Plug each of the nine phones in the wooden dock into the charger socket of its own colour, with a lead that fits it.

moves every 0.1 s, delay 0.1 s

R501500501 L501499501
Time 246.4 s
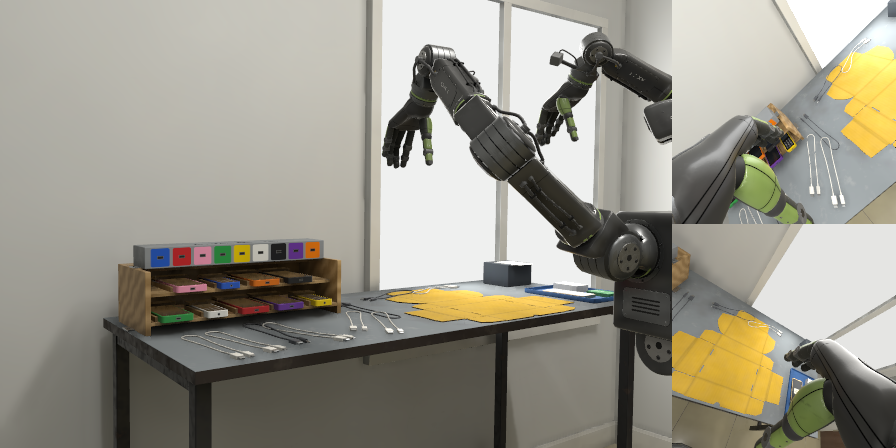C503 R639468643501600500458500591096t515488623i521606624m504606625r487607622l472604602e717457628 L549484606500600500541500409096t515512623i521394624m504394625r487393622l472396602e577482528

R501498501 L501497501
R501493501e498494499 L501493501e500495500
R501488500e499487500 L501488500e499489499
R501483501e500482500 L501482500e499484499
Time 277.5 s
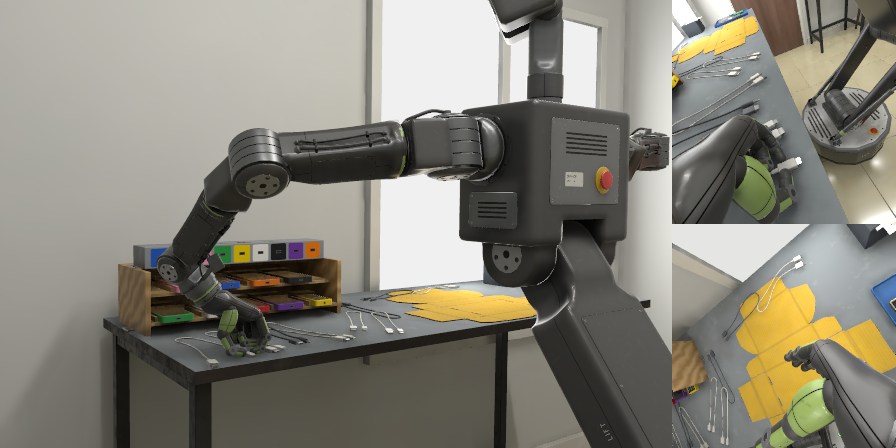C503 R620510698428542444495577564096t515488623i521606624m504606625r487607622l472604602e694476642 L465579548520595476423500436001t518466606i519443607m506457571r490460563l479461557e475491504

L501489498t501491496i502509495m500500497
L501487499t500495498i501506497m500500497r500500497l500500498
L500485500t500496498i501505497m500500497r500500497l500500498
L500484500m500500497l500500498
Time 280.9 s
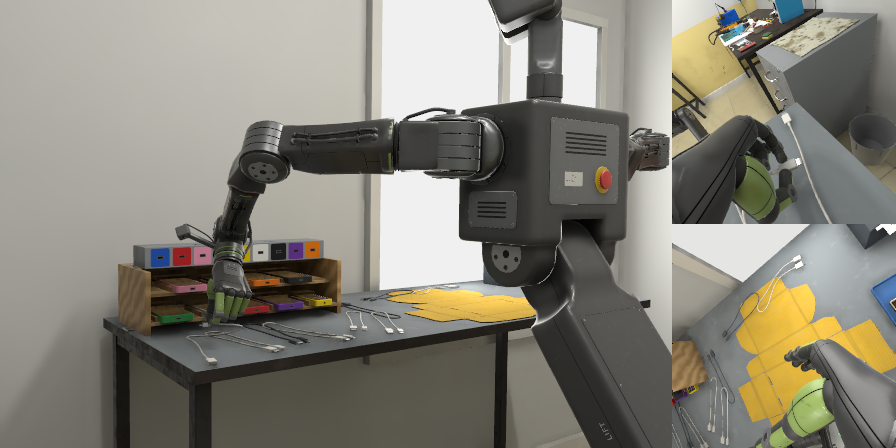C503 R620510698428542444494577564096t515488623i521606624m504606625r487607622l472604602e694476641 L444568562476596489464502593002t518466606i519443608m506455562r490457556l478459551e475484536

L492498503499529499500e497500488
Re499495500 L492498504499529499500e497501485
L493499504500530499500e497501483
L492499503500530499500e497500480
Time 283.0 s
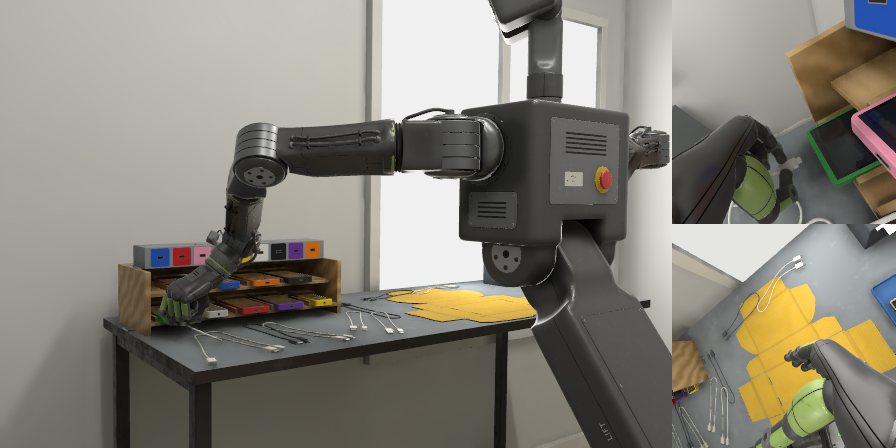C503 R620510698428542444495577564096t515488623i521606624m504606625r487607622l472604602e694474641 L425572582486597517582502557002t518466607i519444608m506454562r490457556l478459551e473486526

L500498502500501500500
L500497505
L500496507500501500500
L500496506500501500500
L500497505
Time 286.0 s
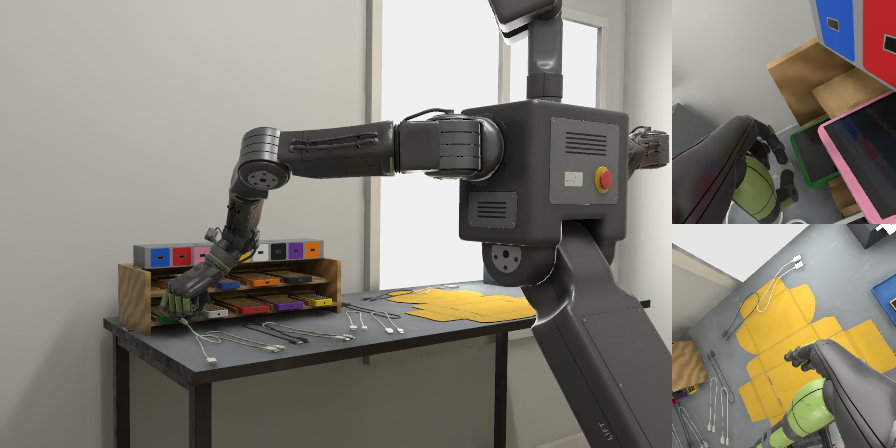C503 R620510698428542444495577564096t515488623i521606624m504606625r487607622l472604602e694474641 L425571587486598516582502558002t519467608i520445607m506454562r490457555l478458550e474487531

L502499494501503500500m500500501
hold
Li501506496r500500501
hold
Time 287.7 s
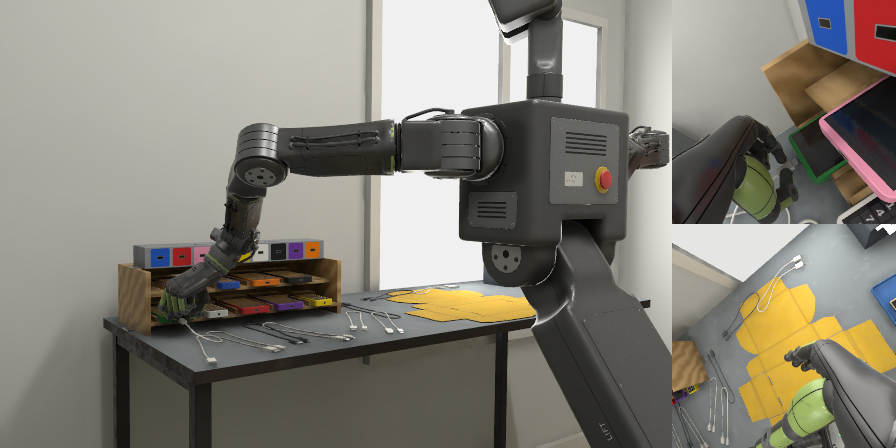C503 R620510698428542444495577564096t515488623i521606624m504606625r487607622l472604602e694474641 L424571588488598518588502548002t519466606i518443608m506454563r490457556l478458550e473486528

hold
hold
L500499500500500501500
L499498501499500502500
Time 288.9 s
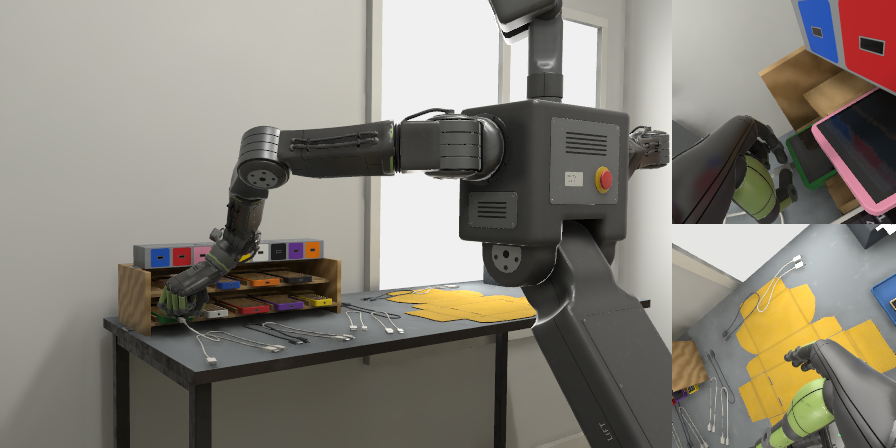C503 R620510698428542444495577564096t515488623i521606624m504606625r487607622l472604602e694474641 L423570589485598516584504554002t517466607i518444608m506454563r490457556l478459551e474487532

Lt502491495i502509495
Lt502489494i502510494
Lt502492496i502508495
Lt502490495i501510494
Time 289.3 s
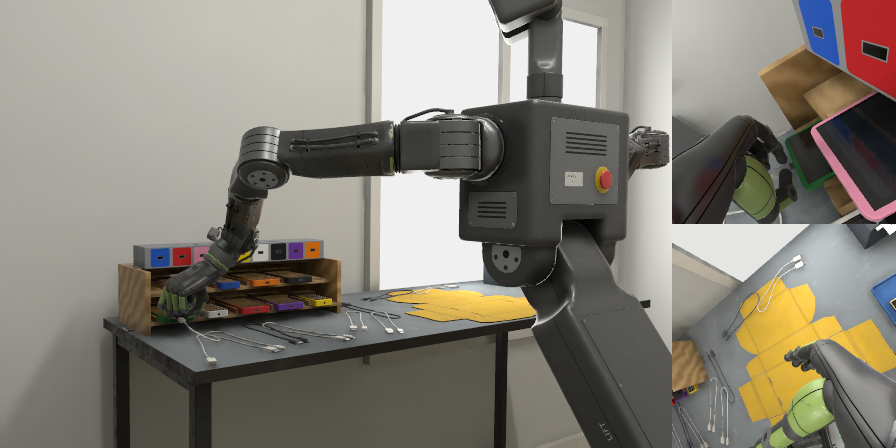C503 R620510698428542444495577564096t515488623i521606624m504606625r487607622l472604602e694474641 L423570590485598517584503554002t518466607i520444609m506454563r490457556l478459551e474487532

Lt502491496i500509495
hold
hold
L501500496500503500500t502489494i502510494
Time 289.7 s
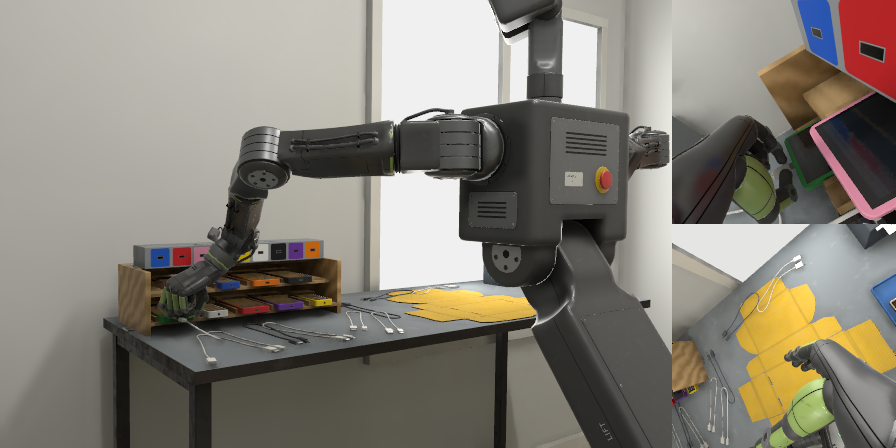C503 R620510698428542444495577564096t515488623i521606624m504606625r487607622l472604602e694474641 L423570590485598517584503554002t518466607i518444608m506454563r490457556l478459551e474487532

L504500492500507500500t502490495i502509495
L505500491500506500500t501491495i502508495
Le499497498
hold
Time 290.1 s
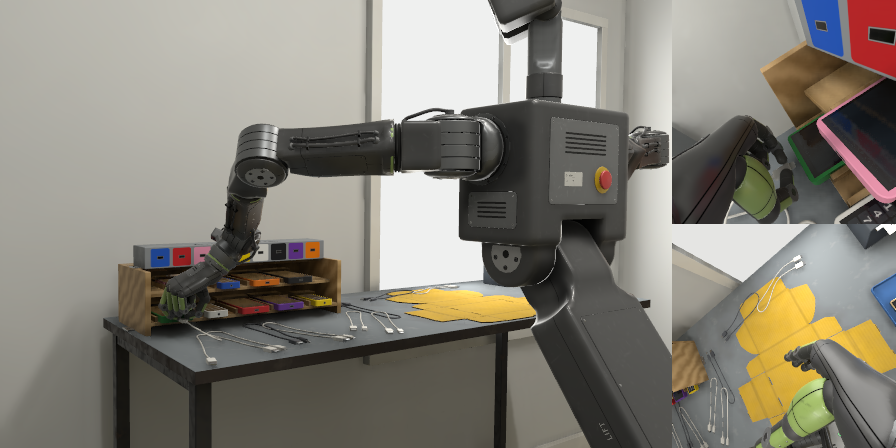C503 R620510698428542444495577564096t515488623i521606624m504606625r487607622l472604602e694475641 L424570587486597518588504548002t518466607i519444608m506454563r490457556l478459551e473486528

L500499500
hold
L501497498500496500500
L502493497500491500500
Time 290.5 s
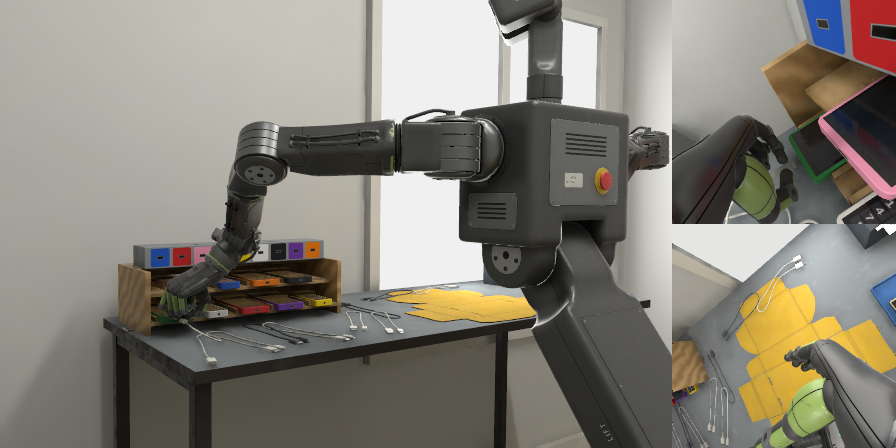C503 R620510698428542444495577564096t515488623i521606624m504606625r487607622l472604602e694475641 L424570587486598517587504548002t518466607i520444608m506454563r490457556l478459551e474486529

L502490497501487501500
L503488497501483501500
L504485497501478500500
L505482497501474500500
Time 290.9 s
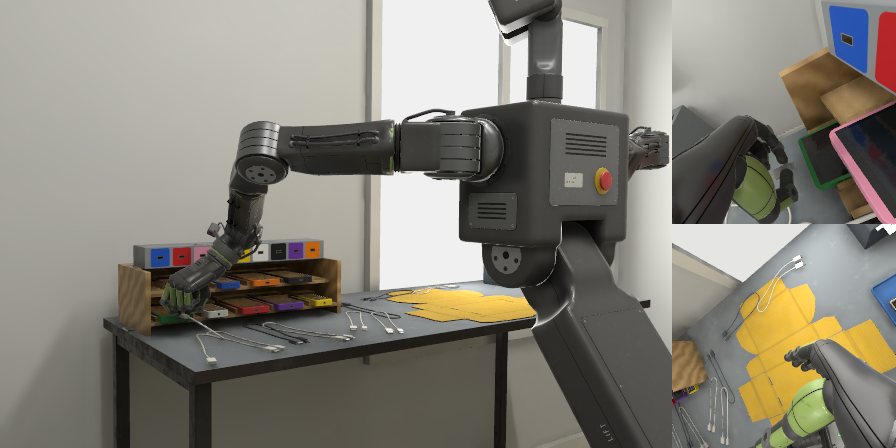C503 R620510698428542444495577564096t515488623i521606624m504606625r487607622l472604602e694475641 L425566586482597515574504567002t518466607i520444608m506454563r490457556l478459551e474485533

L506483495500472501500
L507486493500471501500t501490495
L510492491501470501500t501488494i501510494
L512498488501470501500t502486493i502512493
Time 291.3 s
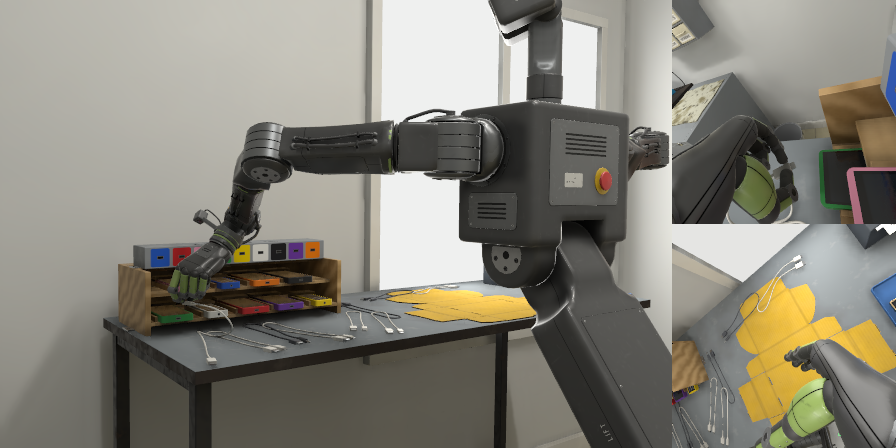C503 R620510698428542444495577564096t515488623i521606624m504606625r487607622l472604602e694475641 L427560584477597508544503590002t518466607i520444608m506454563r490457555l478459551e475485539

L513502486500471501500t502485491i502513492
L514503486500471501500t502484491
L514504486500471501500t501488493i502509495l501499499
L514504486501471501500t501491494i501507496
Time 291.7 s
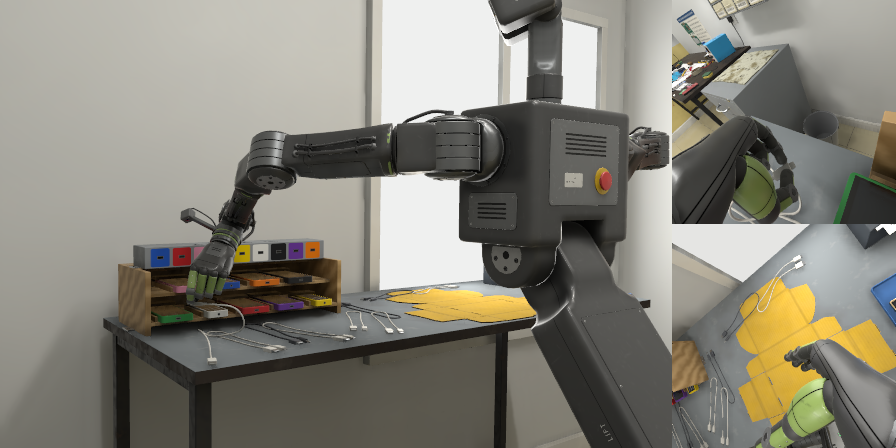C503 R620510698428542444495577564096t515488623i521606624m504606625r487607622l472604602e694475641 L433561579474597497500503600002t519467607i519444608m506454563r490457555l478459551e477488544

L514504486501470501500t501491495
L513504485500470501500
L514505485500471501500l500500501
L514504486501471501500
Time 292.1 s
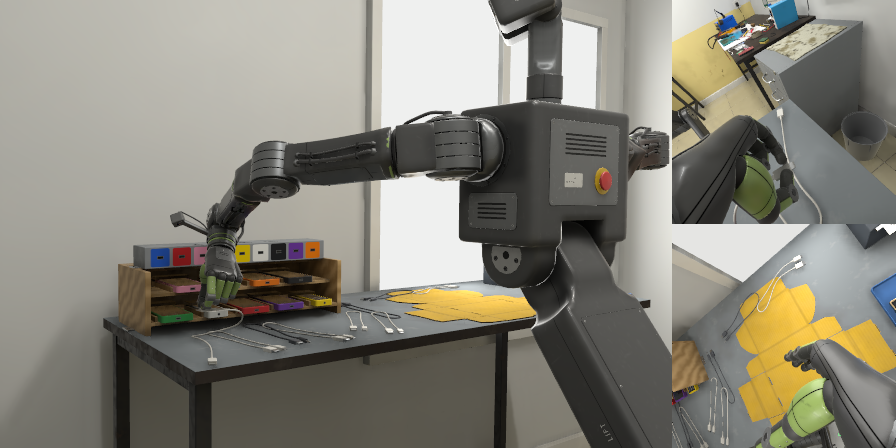C503 R620510698428542444495577564096t515488623i521606624m504606625r487607622l472604602e694475641 L439563573477596486456502590002t519467607i519444608m506454563r490457555l478458550e478492545

L513504486500470501500
L513504485500470500500
L513504485500471500500
L513504485499471501500e497502483
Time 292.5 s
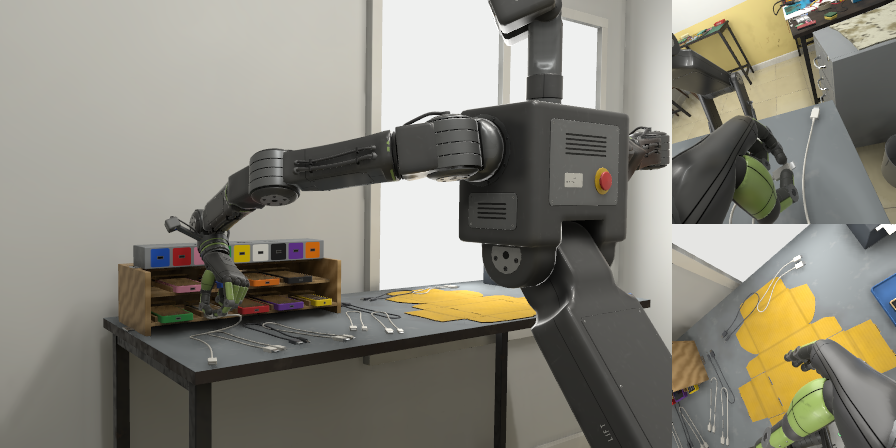C503 R620510698428542444495577564096t515488623i521606624m504606625r487607622l472604602e694475641 L446565566486596476417502556002t519467607i519444608m506454563r490457555l478458551e477496539

L513504485499470501500e496501480
L513504485500470501500t501490494
L513504485500471500500
L513504485500471500500t501489494i502508496
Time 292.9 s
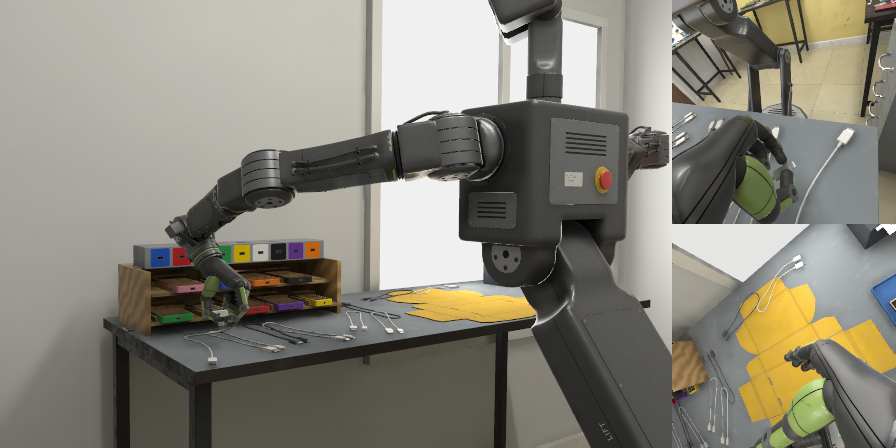C503 R620510698428542444495577564096t515488623i521606624m504606625r487607622l472604602e694475641 L452567560495596471402501519002t519467607i519444608m506454563r490457555l478458551e475496531

L513504485500470501500t500491495i501507497
L513504485499470501500t501490494i502508495
L513505485499471500500t501488494i501510494
L512507486500471500500t501487492i502512492
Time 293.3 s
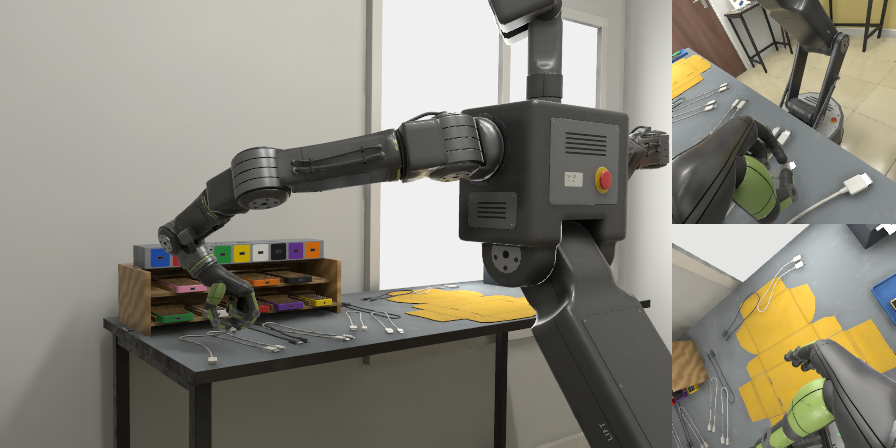C503 R620510698428542444494577564096t515488623i521606624m504606625r487607622l472604602e694475641 L458569554508595471403500474002t518466607i519444609m506454563r490457555l478458551e474496515

L510509487500474500500t501485491i502513491
L508511490500479500500t501487492i502512492
L505512494500487500500t501490495i501510494
L503513497500495500500t501492496i498508495
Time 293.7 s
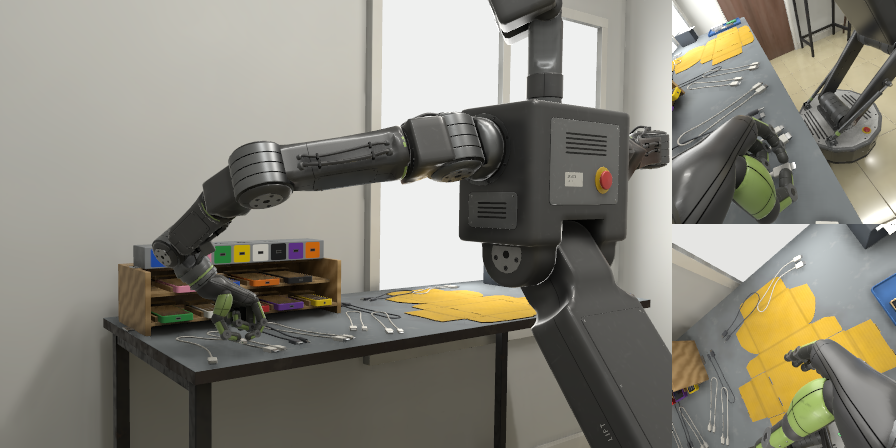C503 R620510698428542444495576564096t515488623i521606624m504606625r487607622l472604602e694474641 L463574549520595476422500437000t518464606i524445608m506454563r490457555l478458551e476496500

L501512499t500496499i498503499
L501510500t501495498i500505497
L501506499t500499503i500500502m500502512r500503511l501503509
Lt500498503i499500502
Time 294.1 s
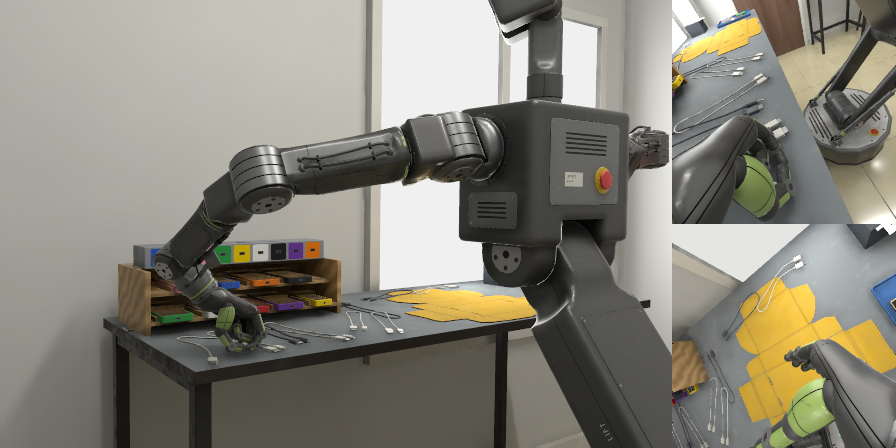C503 R619510698428542444495577564096t515488623i521606624m504606625r487607622l472604602e694474641 L463579549520595476423500436000t518460604i520449606m506455563r490457556l478458551e476498501

Li499500501
Lt500499500i500503499
Lt500493495i502510494m500500498r500499498l500500498
Lt501488492i503515490m500500497r500500497l501500497
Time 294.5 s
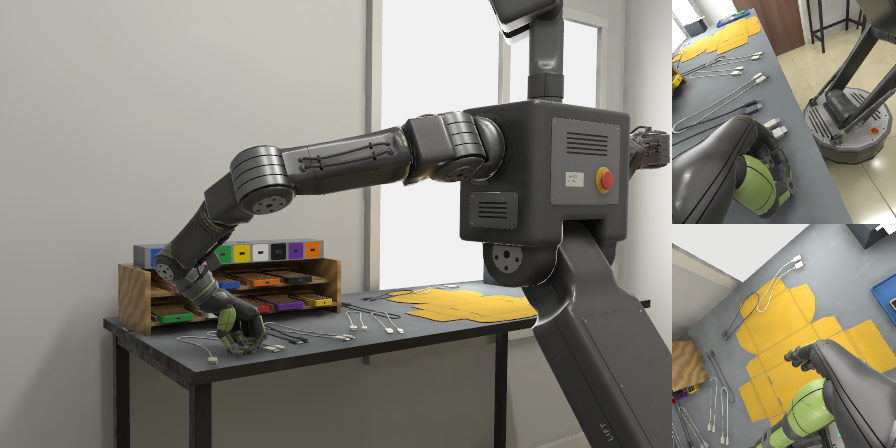C503 R620510698428542444494577564096t515488623i521606624m504606625r487607622l472604602e694474642 L463578549520595476423500436000t518459606i519447609m507457574r490460566l479461560e476498501

L500499499t502485490i504516488m500500497r500500497
Lt502486490i504514489m500500497r500500497l501499497
Lm500500497r500500497
Lt502487490i504513489m500500497r500500497l500500498
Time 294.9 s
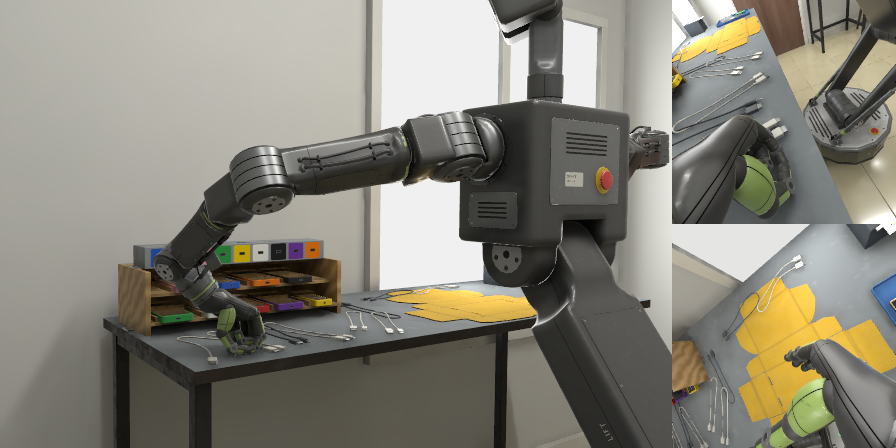C503 R620510698428542444495577564096t515488623i521606624m504606625r487607622l472604602e694474642 L463579549520595476423500436000t518459606i519449608m507456571r490460563l479460556e476498501

Lm500500497r500500497l500500498
Lt501489492i503510491r500500498
Lt500499497i501500496m500500502r500500502l500500501
Lt499511500i499487500r500500504l500501504
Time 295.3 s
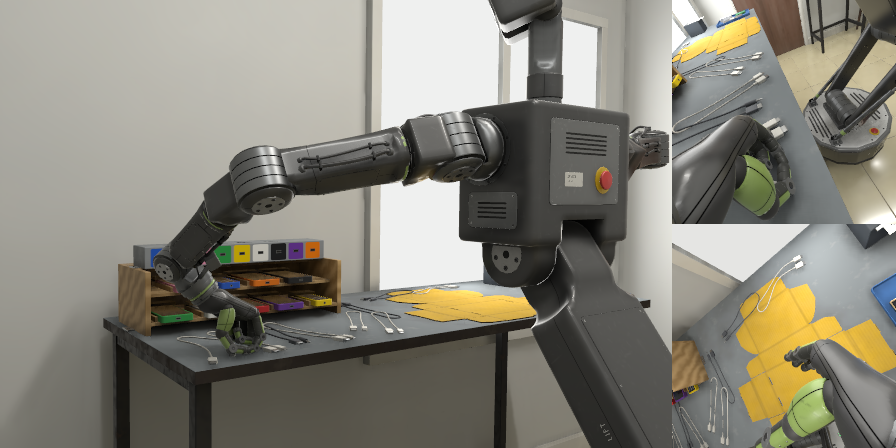C503 R619510698428542444495577564096t515488623i521606624m504606625r487607622l472604602e694474641 L463579549520595476423500436000t518459605i519449607m507456567r490460559l479460554e476498501

Lt499517503i498482502m500502504l500501503
Li498485503m499500505
Lt500508501i499493501r500500502l500500502
L500498500t500502500i500499500
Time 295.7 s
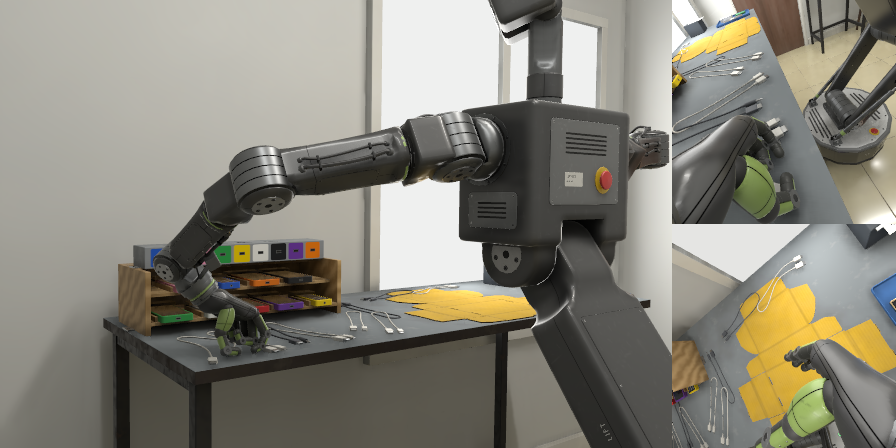C503 R619510698428542444495577564096t515488623i521606624m504606625r487607622l472604602e694474641 L463579549520595476423500436014t518474607i518432608m506457573r490460563l479461557e476498501

L500495500t500499500i500501500r500500502
L499491501r500500502l500500501
L497487503i500501500
L494485507
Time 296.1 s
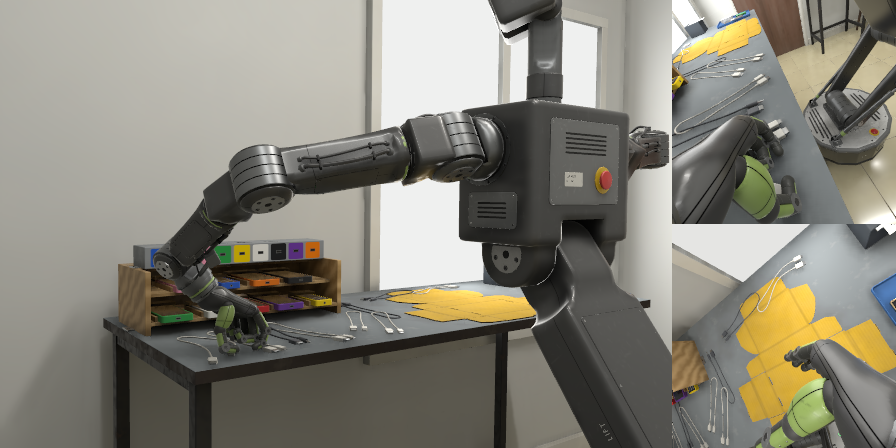C503 R619510698428542444495577564096t515488623i521606624m504606625r487607622l472604602e694474641 L463577549520595476423500436015t518474607i518432608m506457574r490460565l478461559e476497501

L491486510t500499500i500501500
L492489510i500502500
L496494505t500499500
L499498501
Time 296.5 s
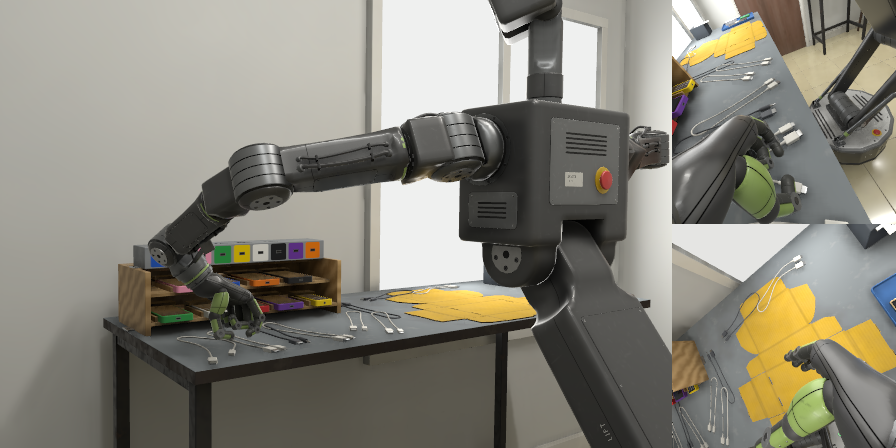C503 R619510698428542444495577564096t515488623i521606624m504606625r487607622l472604602e694474641 L460571553520595476423500436013t518473607i518433608m506457574r490460566l478461559e475496504

hold
hold
L500498500499505500500
L499497502498510499500
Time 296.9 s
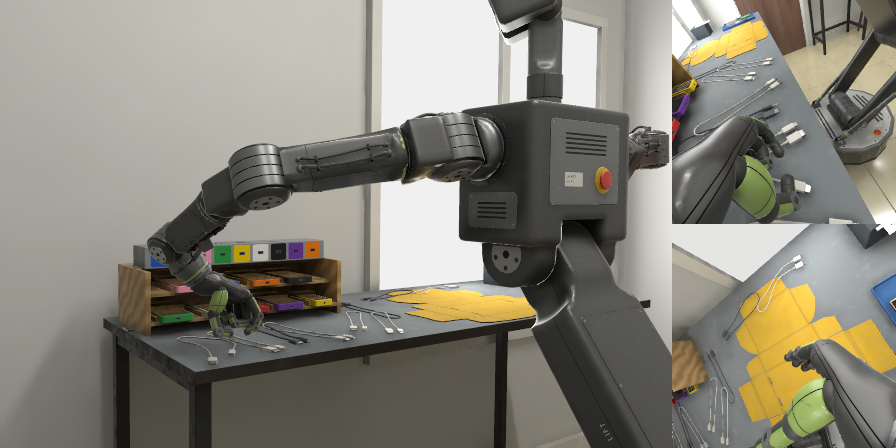C503 R619510698428542444495576564096t515488623i521606624m504606625r487607622l472604602e694474641 L459571553520595476423500437013t518473607i518434608m506457574r490460566l478461559e475496505

L498497504497514498500
L498498504496518498500
L498499505495521498500
L498499506494523498500
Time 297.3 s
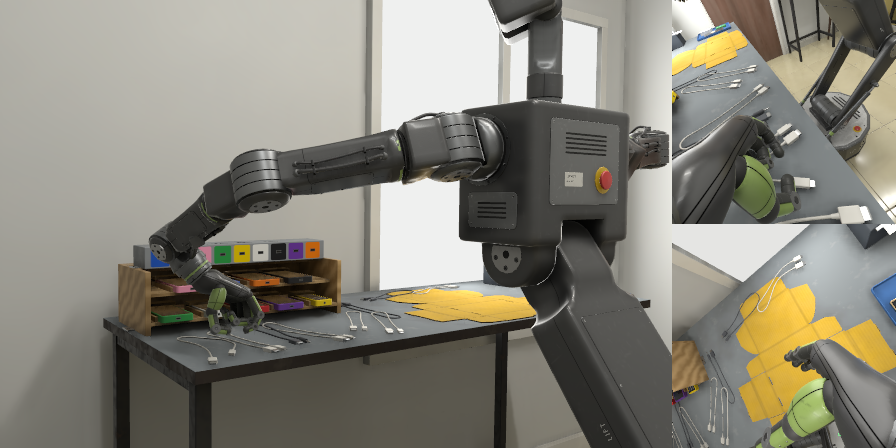C503 R619510698428542444495577564096t515488623i521606624m504606625r487607622l472604602e694474641 L458570555517593468412500453013t518473607i518434608m506457574r490460566l478461559e474498514

L499500505494520498500
L499500503496515499500
L500500502497512499500
L500501501497509499500
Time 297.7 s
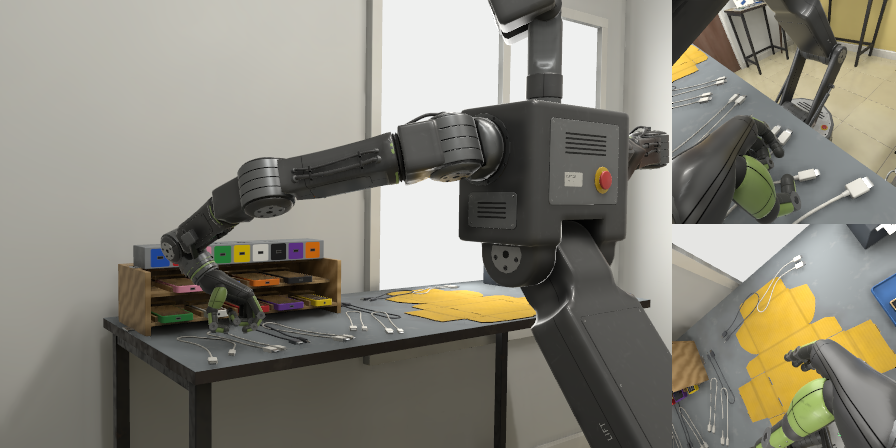C503 R620510698428542444495577564096t515488623i521606624m504606625r487607622l472604602e694475641 L457570557508590458402500481013t518473607i518434608m506457574r490460566l478461559e475500528

L500500500498505500500
hold
L500499499
hold
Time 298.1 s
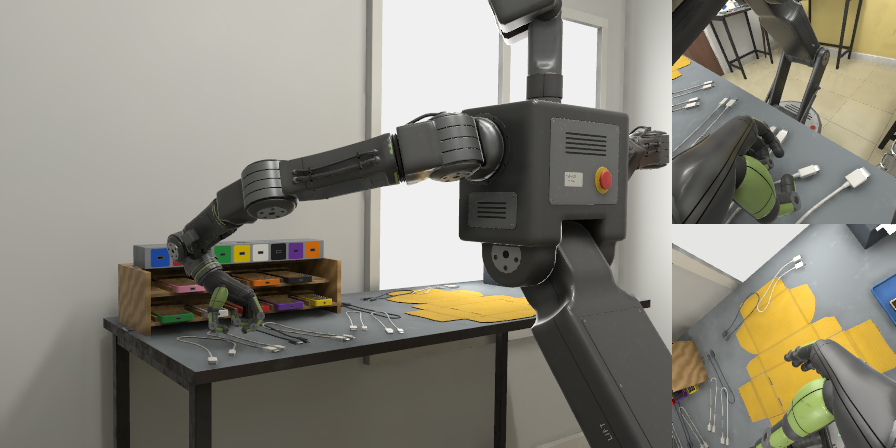C503 R620510698428542444495577564096t515488623i521606624m504606625r487607622l472604602e694475641 L457571557505589454401500490013t518473607i518434608m506457574r490460566l478461559e476501531

L500501498
L500505492501501500500
L500508485
L500511483500501500500
L499513487500502500500
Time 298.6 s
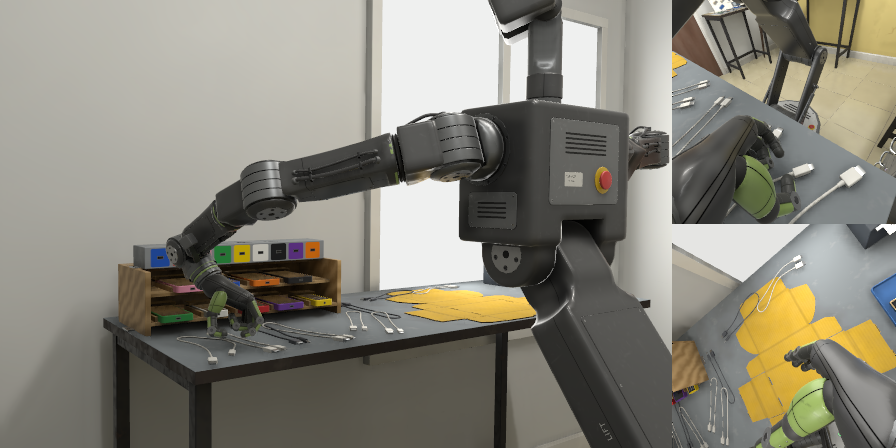C503 R620510698428542444495577564096t515488623i521606624m504606625r487607622l472604602e694475641 L457574553504589455400500491013t518473607i518434608m506457574r490460566l478461559e476502528

L499511492
L500508497
L501507499
L501506499
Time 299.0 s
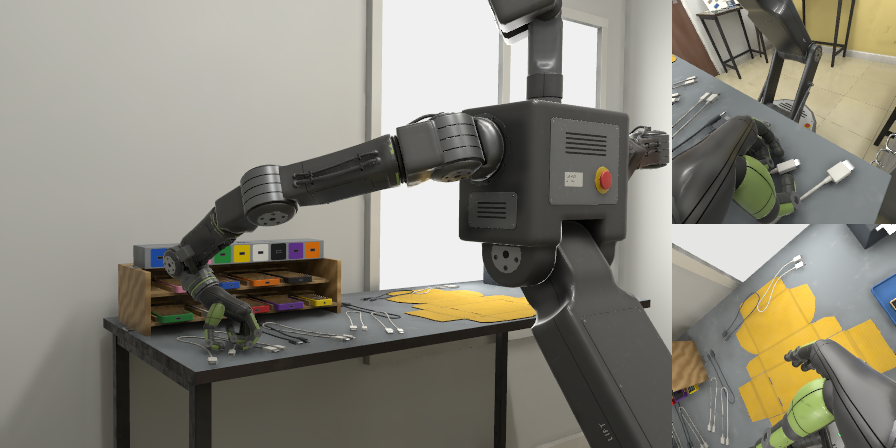C503 R619510698428542444495577564096t515488623i521606624m504606625r487607622l472604602e694474641 L456578551503589455400500493013t518473607i518434608m506457574r490460566l478461559e476504529

hold
L500502499
Lt499499500i499500500
hold
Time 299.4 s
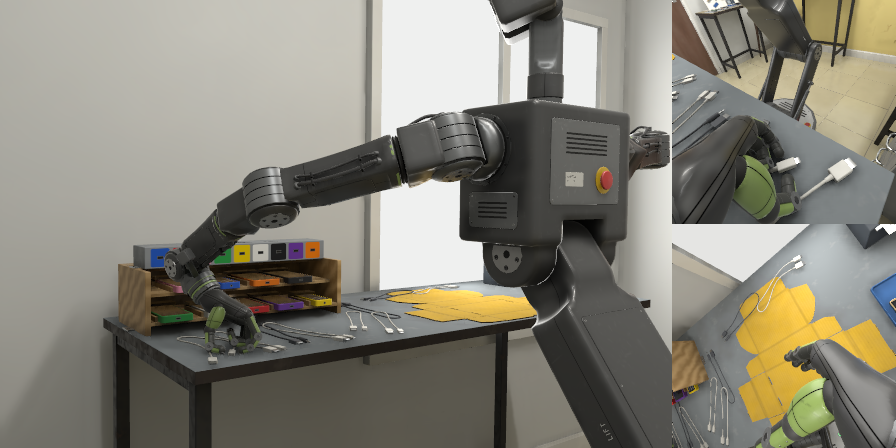C503 R620510698428542444494577564096t515488623i521606624m504606625r487607622l472604602e694474641 L456579551503589455400500493012t518473606i517434608m506457574r490460566l478461559e477505530

Lt499495500i500505500
hold
hold
Li501505500
Li500505500
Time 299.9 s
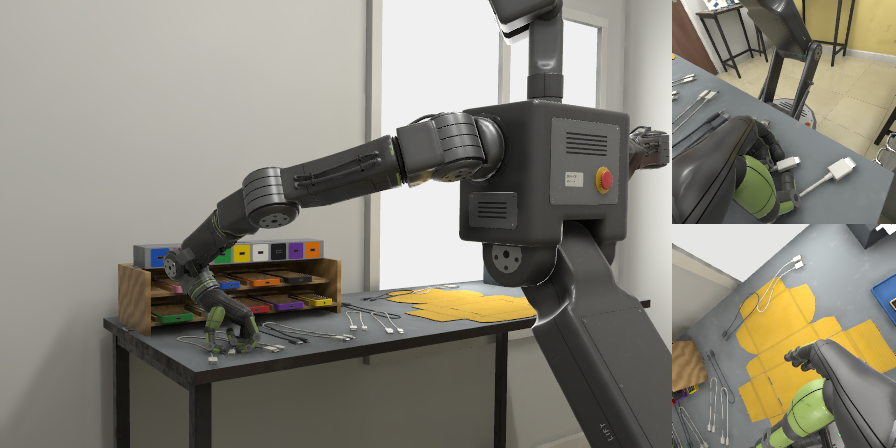C503 R620510698428542444495577564096t515488623i521606624m504606625r487607622l472604602e694474641 L456579551503589455400500493008t518470607i518438608m506457574r490460566l478461559e477505530

Lt499496500i500505500
Lt499501500i500505500
Li500505500
Li500505500
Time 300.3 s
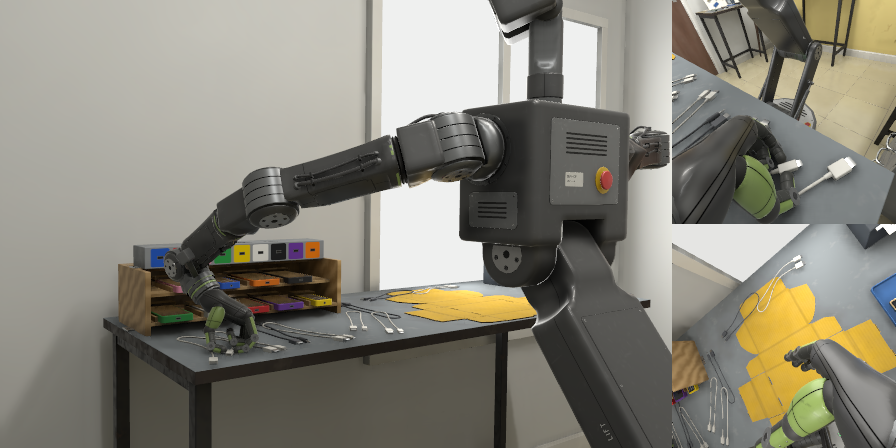C503 R620510698428542444494577564096t515488623i521606624m504606625r487607622l472604602e694474641 L456579551503589455400500493005t518470606i519444608m506457574r490460566l478461559e477505530

Li500505500
Li500505500
Lt500496499i501503498r500500499
Lt500491497i501507496m500500497r500500497l501500498
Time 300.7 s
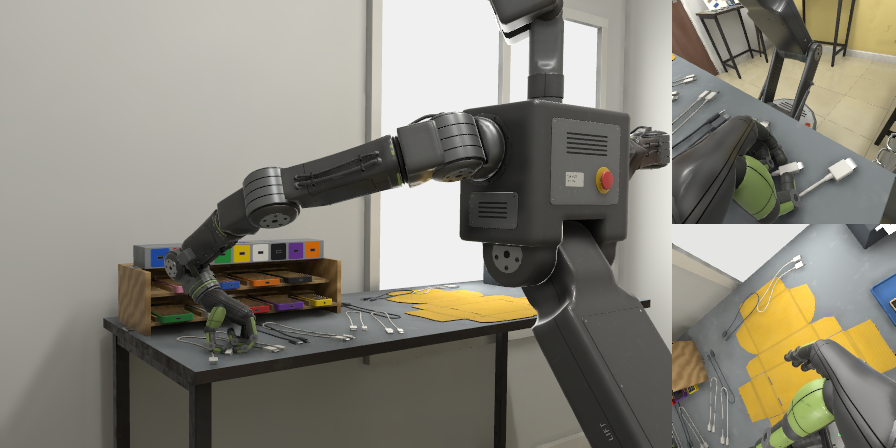C503 R620510698428542444494577564096t515488623i521606624m504606625r487607622l472604602e694474641 L456579551503589455400500493004t518470607i519447608m506457574r490460566l478461559e477505530

Lt500487495i502510494
Li502511494m500500497r500500497l501499497
L501498498t500489494m500500497r500500497
L501494498m500500497l500500498
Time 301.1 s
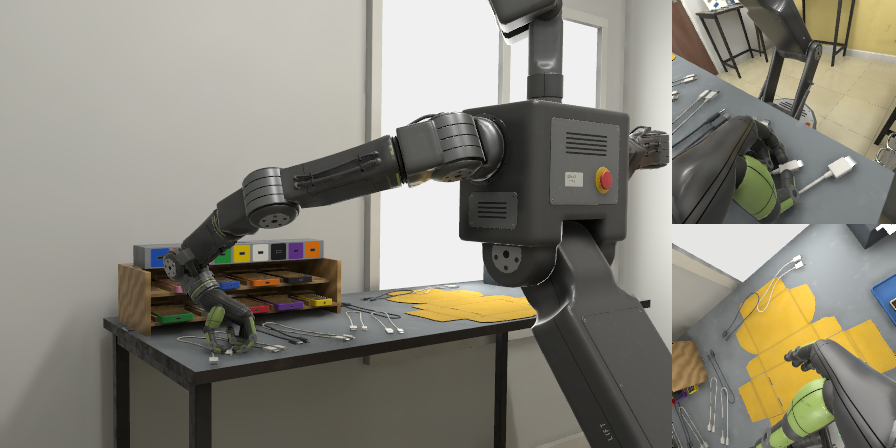C503 R620510698428542444495577564096t515488623i521606624m504606625r487607622l472604602e694474641 L456579551503589455400500493002t519467607i520445609m506457571r491460563l479460557e477505530

L501489499t500491495i500510494m500500497r500500497l500500498
L501486499t500495497i499507496m500500497l500500498
L500484499t500496497m501500497r500500497l500499498
L500484499m501500497l500499498
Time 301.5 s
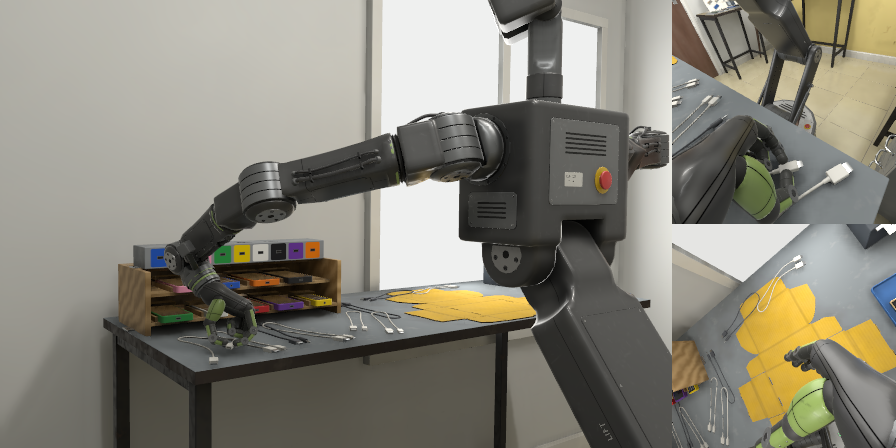C503 R620510698428542444495577564096t515488623i521606624m504606625r487607622l472604602e694475641 L456574551503589455400500493002t518467607i519445609m506457566r491460559l479460554e475501526

L500490499m500500497r499499498l500499498
L500496499m500499498l500499498
hold
Lt499496497m500499499r500499499
L499499501i502508495
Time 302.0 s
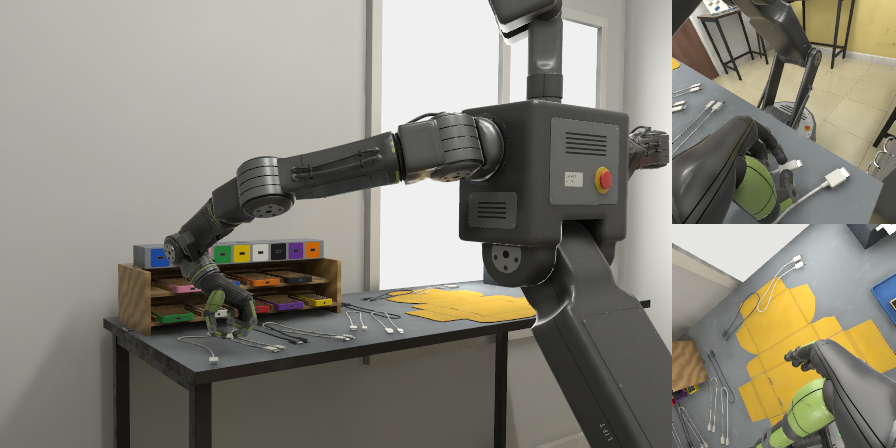C503 R620510698428542444495577564096t515488623i521606624m504606625r487607622l472604602e694474641 L456571550503589455400500493002t518467607i518445609m507456563r490459557l478459551e475500525

L493496507t500494496i502509495r500498499
L488492512500502500500i502509494
L490493511500509500500
L494496507500516499500
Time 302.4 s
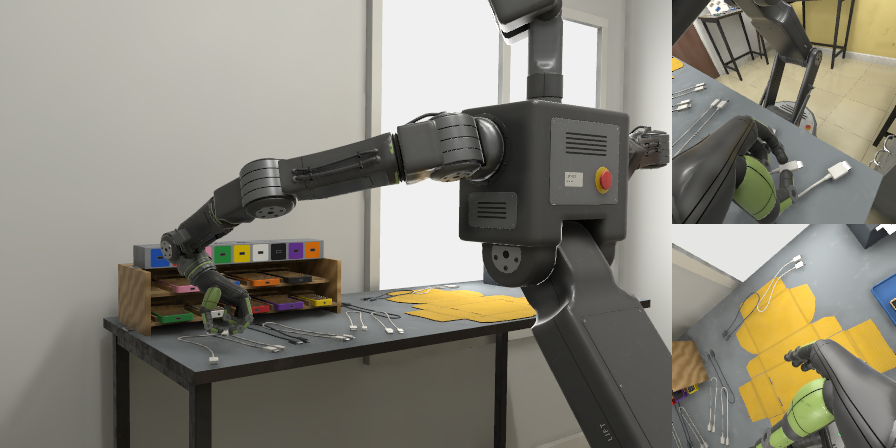C503 R619510698428542444495577564096t515488623i521606624m504606625r487607622l472604602e694474641 L453569554502589455400500496002t518467607i520445609m507455562r490457556l478458551e476501533

L495497505501521499500
L496497504501525499500
L496498504500528499500
L496498505500528499500
